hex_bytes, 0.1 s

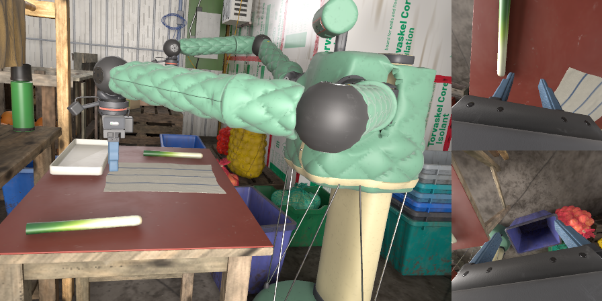R -272 150 1811, 0 100 0, -26 0 97, 110. L -253 254 824, 1 100 0, -33 0 94, 51. Base. Camera 386, 2 24 97, 100 -9 0

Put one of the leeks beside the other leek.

8008008008008008000008987208738007F57F4946800800800
